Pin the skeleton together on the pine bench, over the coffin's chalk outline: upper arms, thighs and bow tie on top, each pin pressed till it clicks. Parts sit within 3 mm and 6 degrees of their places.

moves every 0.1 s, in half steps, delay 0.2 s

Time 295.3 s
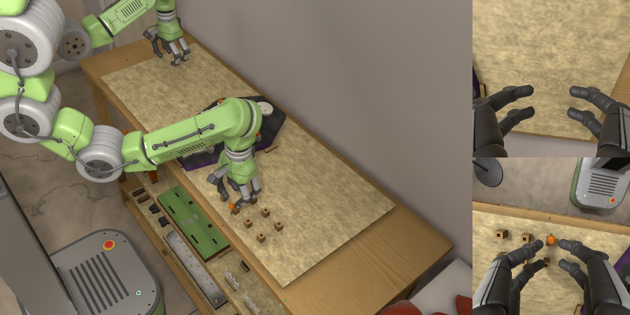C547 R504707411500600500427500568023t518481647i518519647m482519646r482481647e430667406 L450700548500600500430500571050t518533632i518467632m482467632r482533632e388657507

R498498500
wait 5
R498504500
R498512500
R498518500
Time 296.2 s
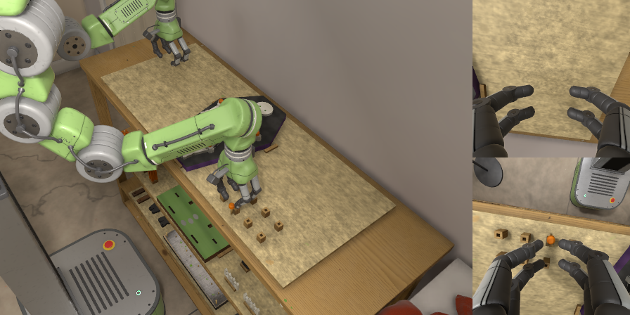C547 R504708411500600500427500568023t518481647i518519647m482519646r482481647e430667406 L450700548500600500430500571050t518533632i518467632m482467632r482533632e388657507

R498522500t500503500i500497500m500498500r500503500
R496518499t500505500i500495500m500496500r500505500
R498508500t500505500i500495500r500505500
R498502500t500505500i500495500m500496500r500505500
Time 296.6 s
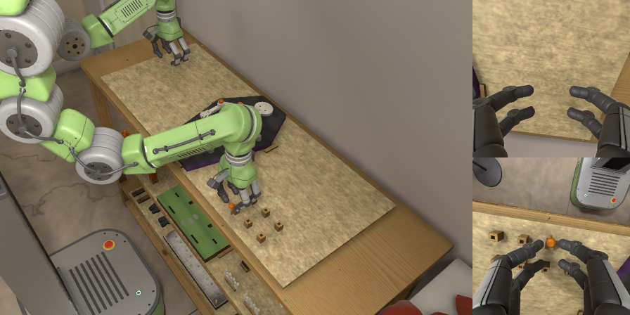C547 R504712411500600500427500569016t518484647i518516647m482517646r482484647e430669406 L450700548500600500430500571050t518533632i518467632m482467632r482533632e388657507

Rt500505500i500495500m500496500r500505500
Rt500500499i500499500m500496500r500505500
R498496500t500499499m500496500r500505500
R498488500m500496500r500505500
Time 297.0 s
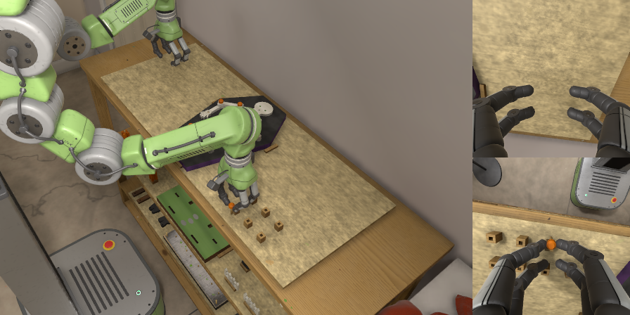C547 R504713411500600500427500568013t518486647i518515648m482513646r482490647e429669406 L450700548500600500430500571050t518533632i518467632m482467632r482533632e388657507

R498478500m500496500r500505500
R498474500m500496500r500504500
R498472501m500495500
R496464509m500495500
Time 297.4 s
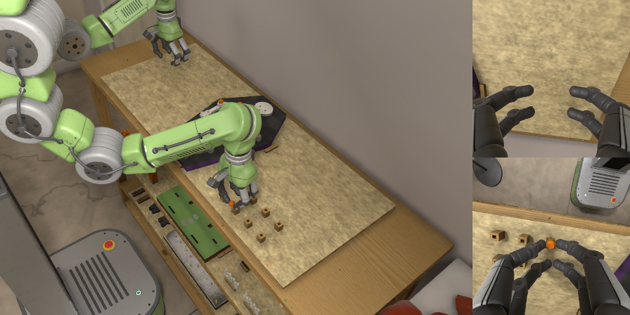C547 R504709411500600500427500568013t518485646i518515647m482509647r482494647e430668406 L450700548500600500430500571050t518533632i518467632m482467632r482533632e388657507

R496456524t500504499i500491497m500493497r500508496
R495462552t500510496i500483493m500487493r500516492
R492474579t500514494i500479490m500482489r500521488
R491484599i500481491r500520489
